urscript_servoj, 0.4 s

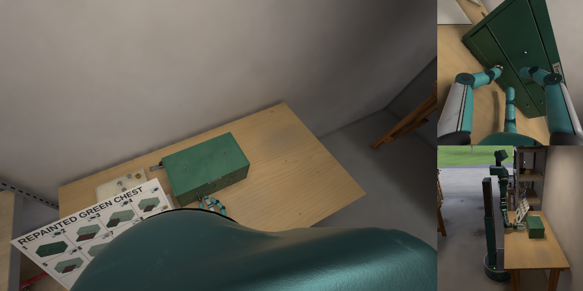R joints 79 -12 68 57 -96 -62, 338 -96 54, 100 -1 -10, 4 -87 50, 40, tips 0 -29 153, 25 14 153, -24 14 152. Torso joints 845. Base. Head -26 57. Camera 93 -30 876, 49 -23 -84, -43 -90 0
servoj([1.3722, -0.2152, 1.1881, 0.9868, -1.6745, -1.0770])
rq_move(185)
set_thumb([0.000, -0.029, 0.153])
set_index([0.025, 0.014, 0.153])
set_middle([-0.024, 0.014, 0.152])
set_torso([0.845])
set_base([0.000, 0.000, 0.0000])
set_head([-0.4471, 1.0010])

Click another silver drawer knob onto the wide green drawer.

servoj([1.4283, -0.2191, 1.1875, 0.9547, -1.7088, -1.1052])
set_base([0.000, 0.000, 0.0003])
